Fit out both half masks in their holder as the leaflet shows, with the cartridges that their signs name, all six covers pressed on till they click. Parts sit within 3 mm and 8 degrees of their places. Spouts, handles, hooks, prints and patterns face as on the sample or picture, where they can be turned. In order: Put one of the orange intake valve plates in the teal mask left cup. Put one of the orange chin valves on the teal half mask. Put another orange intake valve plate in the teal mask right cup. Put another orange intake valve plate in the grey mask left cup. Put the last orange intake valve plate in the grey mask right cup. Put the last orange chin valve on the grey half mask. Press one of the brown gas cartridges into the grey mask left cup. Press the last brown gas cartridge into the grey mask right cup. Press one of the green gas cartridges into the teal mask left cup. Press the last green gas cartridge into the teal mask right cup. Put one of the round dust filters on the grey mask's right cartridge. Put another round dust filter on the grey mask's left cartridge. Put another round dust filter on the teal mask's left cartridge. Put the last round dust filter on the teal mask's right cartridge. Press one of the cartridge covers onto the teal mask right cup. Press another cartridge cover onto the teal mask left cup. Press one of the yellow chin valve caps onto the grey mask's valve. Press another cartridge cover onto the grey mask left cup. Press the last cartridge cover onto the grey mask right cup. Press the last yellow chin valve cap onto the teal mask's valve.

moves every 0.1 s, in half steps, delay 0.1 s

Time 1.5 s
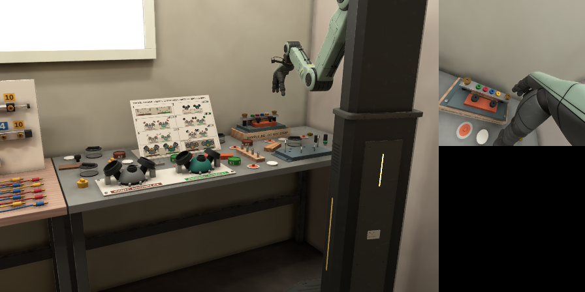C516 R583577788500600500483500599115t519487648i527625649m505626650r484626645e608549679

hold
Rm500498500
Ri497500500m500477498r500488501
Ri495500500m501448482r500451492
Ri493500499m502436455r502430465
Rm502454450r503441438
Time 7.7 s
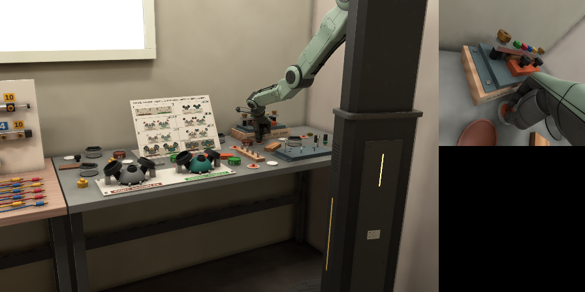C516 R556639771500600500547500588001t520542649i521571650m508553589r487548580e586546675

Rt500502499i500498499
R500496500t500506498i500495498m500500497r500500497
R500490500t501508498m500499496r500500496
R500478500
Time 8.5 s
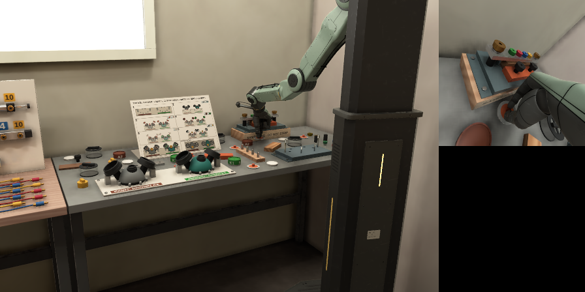C516 R556633771500600500547500588000t519543649i521570650m508552583r487548574e588549672

hold
hold
Rm500501499r500501498
R500498500
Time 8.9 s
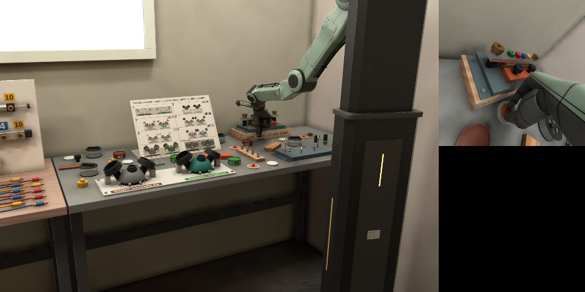C516 R556631771500600500547500588000t519543649i521570650m508552580r487549571e588549671

R496490493
R489482485500498500500
R476476471500496500500
R462470456501494499500
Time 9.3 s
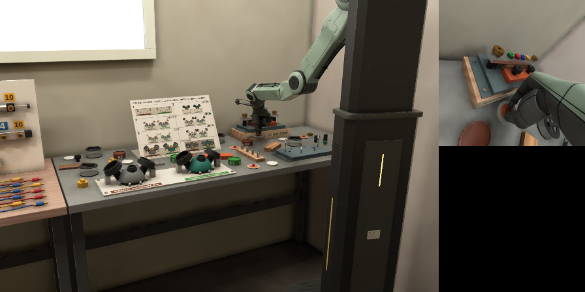C516 R555628769500600500546500589000t519543649i521570650m508553579r486550570e588551669

R450468440502490496500
R440468427502484496500
R439470426500476494500
R440474430500470492500
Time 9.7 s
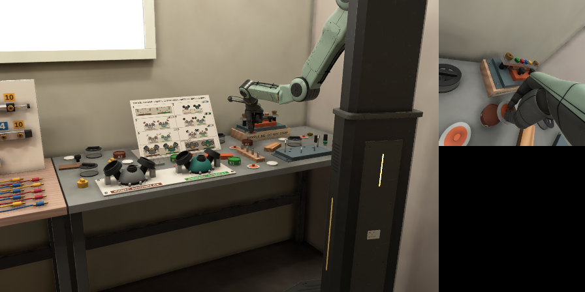C516 R543621755502600502537497593000t519543649i521570650m508553579r486550570e588556659

R443480436500468492500
R447484437500466492500
R448486439500466492500
R450488440500466492500
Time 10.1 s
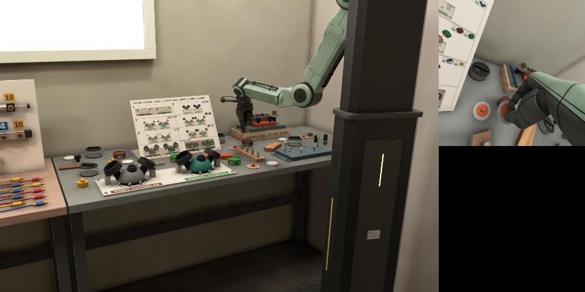C516 R531616741509600505512494599000t519543649i521570650m508553579r486550570e589560649

R450490440499466490500
R448490442498466489500
R448490442498466489500
R448492442499468490500
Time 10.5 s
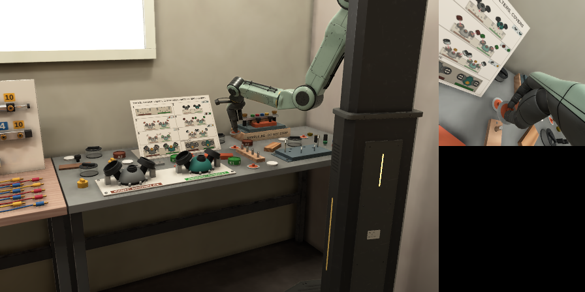C516 R520614727516598508486495599000t519543649i521570650m508553579r486550570e588562642

R450494440496468490500
R450492440496466490500
R448492442496466490500
R448494439495468488500
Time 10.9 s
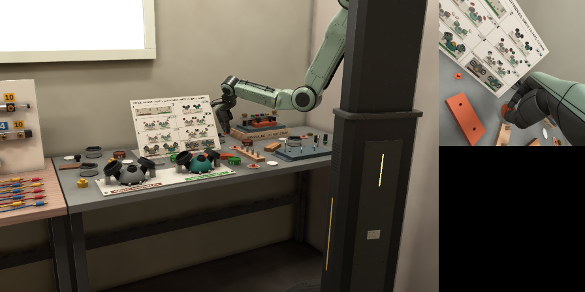C516 R510612716521597511463498593000t519543649i521570650m508553579r486550570e586563638

R450494440495468488500
R450496440493468487500
R450496440493468487500
R448494442493468487500
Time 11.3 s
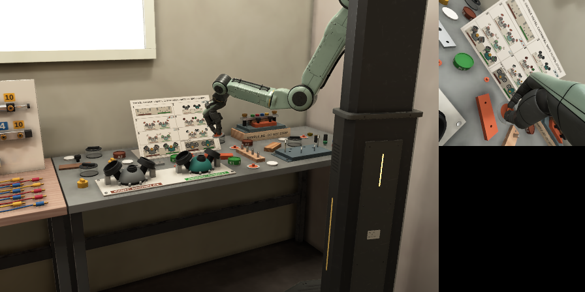C516 R497611701528595514439507579000t519543649i521570650m508553579r486550570e582561636

R448496439492468488500
R448496439492470488500
R450496440491470487500
R448494442491468487500
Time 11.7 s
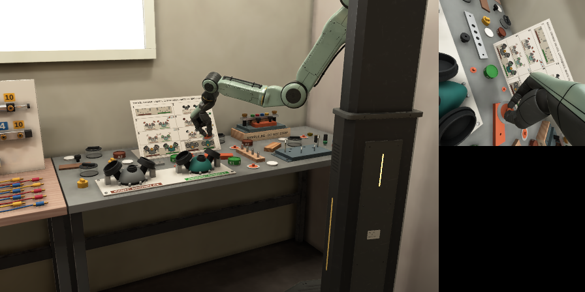C516 R486610687534592517423518561000t519543649i521570650m508553579r486550570e574558634

R450494440491468487500
R450494440491470487500
R446494439489470485500
R444494434488472487500
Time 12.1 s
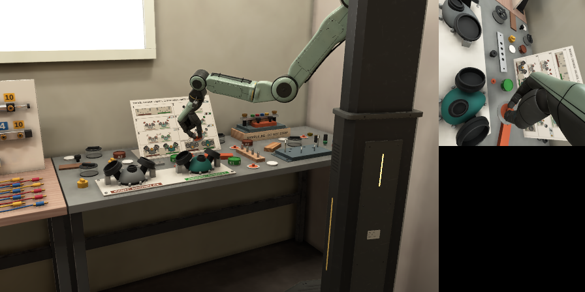C516 R475609674540589520413530540000t519543649i521570650m508553579r486550570e564552633

R442494431489474488500
R440496427490476490500
R442498426493482493500
R449506430495488494500
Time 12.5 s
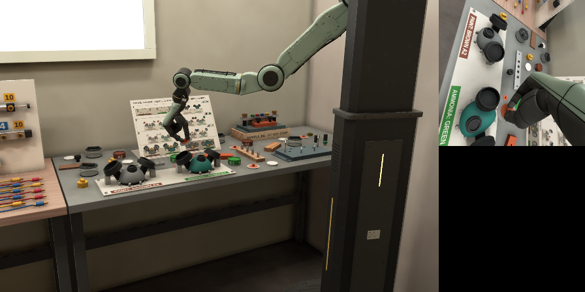C516 R462608658545587521411541520000t519543649i521570650m508553579r486550570e550541631

R466520446496494498500
R486532467497496500500
R500534486
R507526499
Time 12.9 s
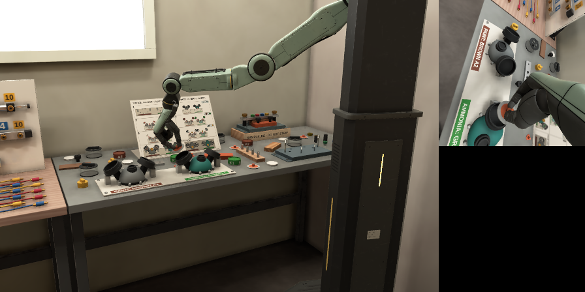C516 R456613648547586522412545514000t519543649i521570650m508553579r486550570e540531627

R508516503
Rt502505498
hold
hold
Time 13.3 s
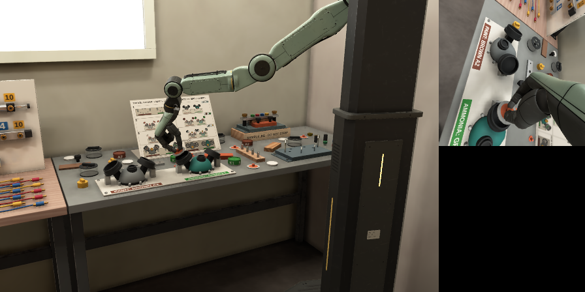C516 R457616648546586522411544514000t520543649i521570650m508553579r486550570e540532627

R504506502
R510512502500502500500
R513514502t500504499i500498499r500500501
R511516503m500500501r500500502
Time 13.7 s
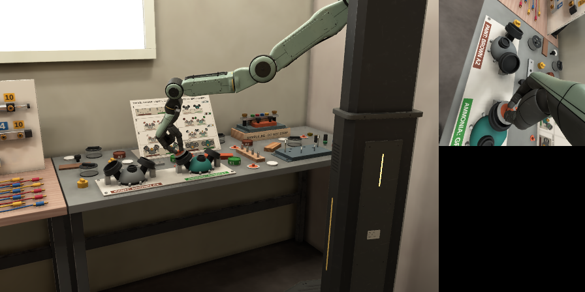C516 R458617648546586521411544515000t520543648i521570650m508553579r486550570e541533627

R510516505m500499502
R508514503t501503499r500499502
R508514503
R510516505
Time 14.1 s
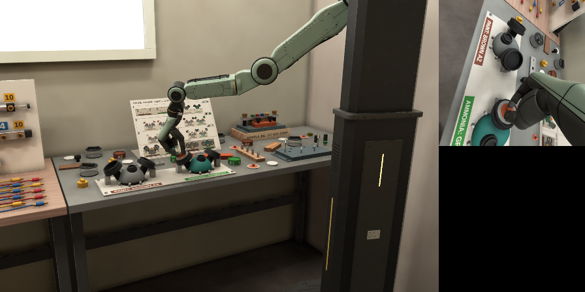C516 R460621649546586521411544515000t520543648i521571650m508552581r487550572e543535627

R507514504
R506510503
R504506502
hold
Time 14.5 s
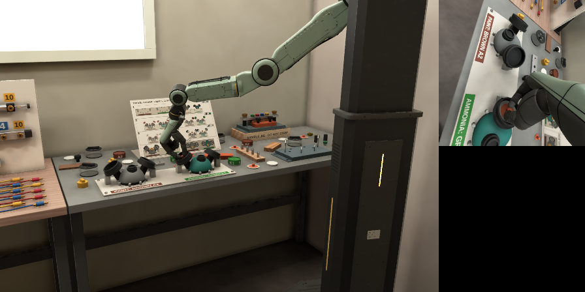C516 R461624650546586521411544515000t520543648i521571650m508552581r486549572e544536627

hold
Rt500502500m500500501
Rt500501500i500499500
Rt500499500i500501500m500500499
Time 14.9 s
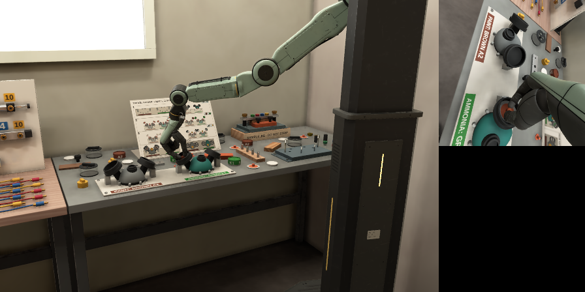C516 R461624650546586521411544515000t520542648i521571650m508552582r487549572e544536627

R500498500m500500499
Rt500499500i500501500
R499496499t500499500i499502500
R494488497
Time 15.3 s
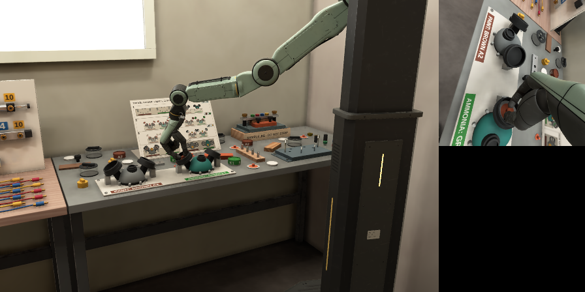C516 R461624650546586521411544515002t520541648i521572650m508552581r487549573e544536627

R489480497t500499500i500501500m500500501r500500501
R484474504500500503500t500496500i500502500m500499504r500499504
R484470515498502504500i500503500m500498504r500499505
R488474531495504513500m500499504r500500505
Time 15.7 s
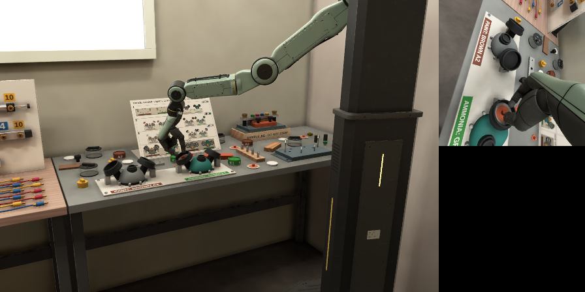C516 R459619650545587521411543515005t520538648i521574650m508552583r487549575e543535627

R493482545494504520500m500500503r500500503
R498492554491506525500m500500503r500500502
R498498557489506529500m500501502
R498510554489506529500m499501502
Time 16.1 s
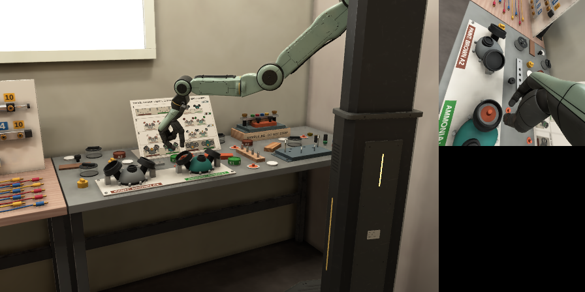C516 R456616660531594514406529517008t520537648i521576650m508551587r487548579e549541632

R497520552488508531500
R497530547488508531500
R499536540489508529500m500501501
R502544531491506522500
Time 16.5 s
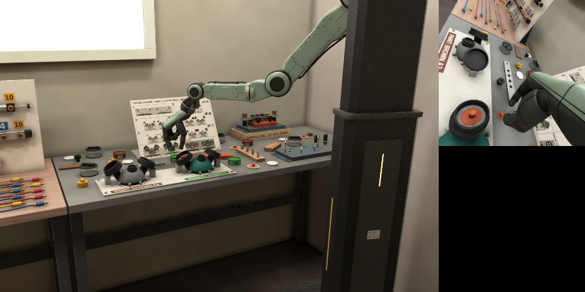C516 R454621670510599504402509520008t520537648i521576650m508552589r487548579e559548638

R501546524494504517500
R500538514
R500526503
R500512500
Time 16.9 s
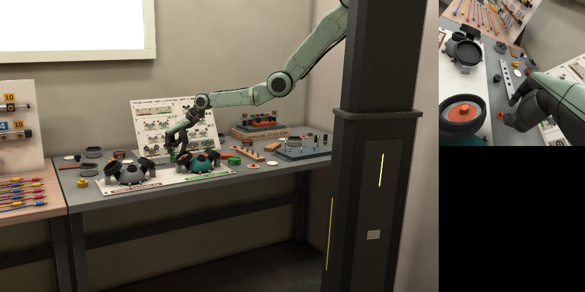C516 R454630675500600500403500522009t520537648i521576650m508553590r487548579e561549641

hold
hold
hold
R500514500
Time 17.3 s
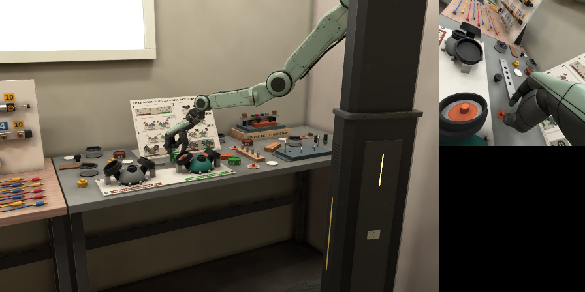C516 R454631675500600500403500522009t520537648i521576650m508553590r487548579e561548642

R499526499
R499530499
R500530500t500501500
R500526500t500504500i500496500
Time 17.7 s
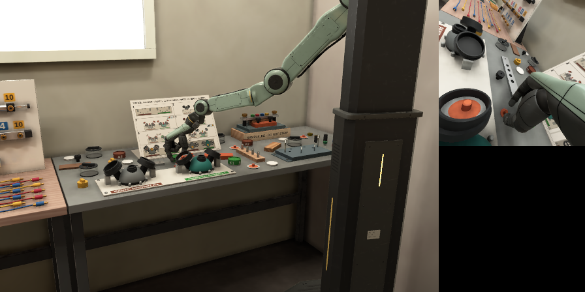C516 R454635674500600500403500522009t520537648i521576650m508553590r487548579e559546642

R500516500
R500508500t499504500i500496500
R500502500t499503500i500496500
Rt499503500i500496500
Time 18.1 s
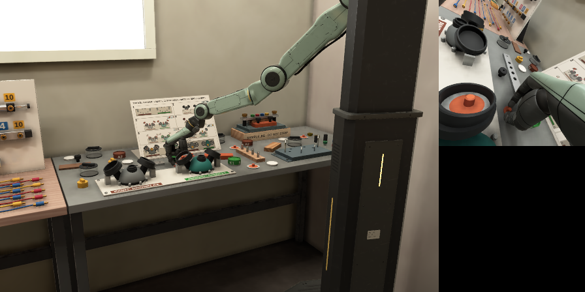C516 R454640674500600500403500522002t520541648i521572650m508553590r487548579e556544644

Rt500503500i500496500
Rt500504500i500495500
Rt500501499i500498499
R500496500t501505498i501495498m500500498r500500498
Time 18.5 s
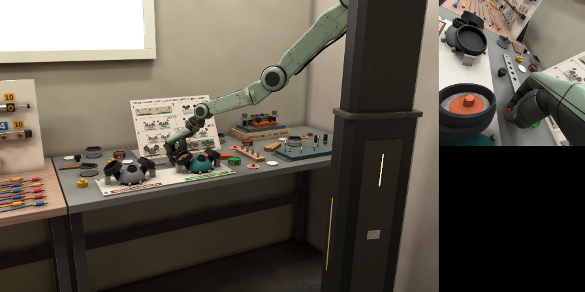C516 R454639674500600500403500522000t519543649i521569651m508553590r487548579e556544644

R500490500t501508497i501493497m500500496r500500496
R500478500
R501468499m500500496r500500496
R501468499m500500496r500500497
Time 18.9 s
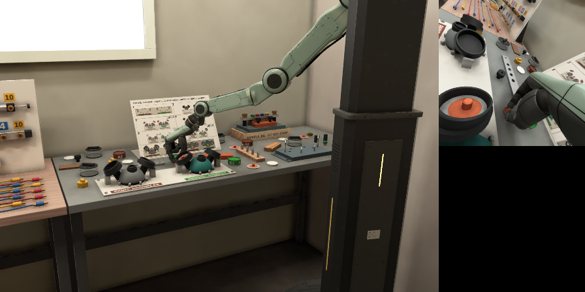C516 R454636674500600500403500522000t519544648i522568650m508553586r487548576e558545643

R500472500m500500496r500500497
R500484500499502499500m500500496r500501497
hold
Rm500500496r500501497
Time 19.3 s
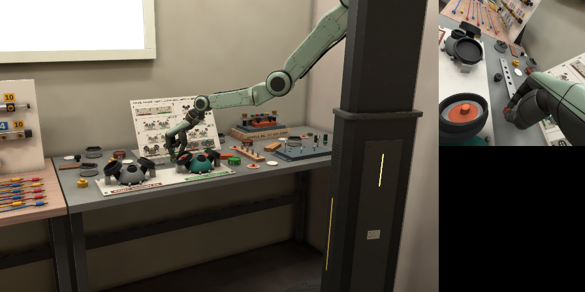C516 R454631674500600500403500523000t519544648i522568650m508553581r487549572e561548642

hold
R501498501m500500497r500501497
R501490501m500501497
R501478499
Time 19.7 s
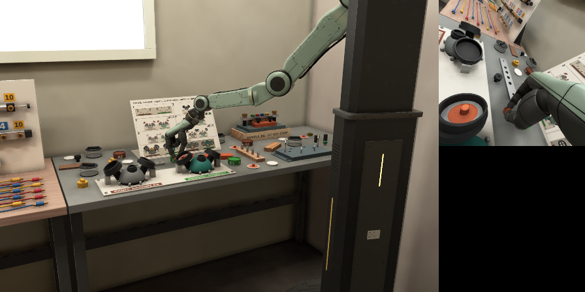C516 R454631674500600500403500523000t519544648i522568650m508553577r487550568e560548642

R504462496r500501499
R510448490500502500500
R520442484500504500500
R533444474500506500500
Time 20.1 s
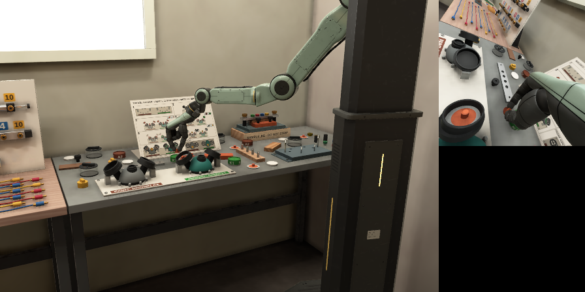C516 R455621673500600500403500524000t519544648i522568650m508554575r486551567e564551640

R548452461500508500500
R561466451499508499500
R570480443500508497500
R574492439500508497500
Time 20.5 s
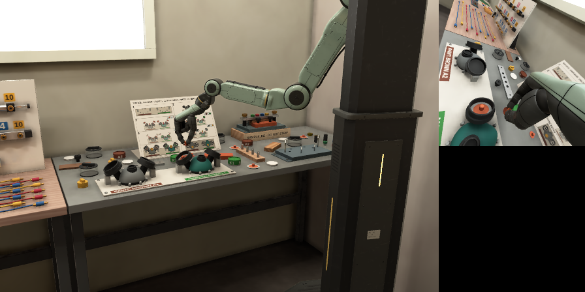C516 R467612664499600500405499530000t519544648i522568650m508554575r486551567e577560633

R568504444499508499500
R557512452
R538520470
R517524486
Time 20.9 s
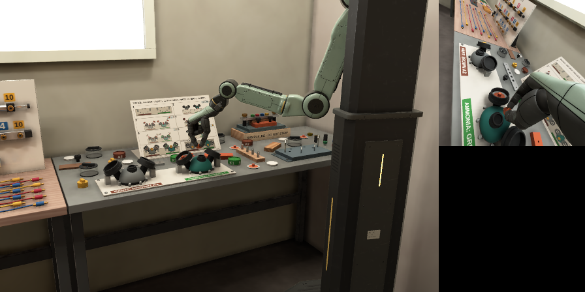C516 R480612653499600500406499534000t519544648i522568650m508554575r486551567e592566625

R504516496
R501508499
hold
hold
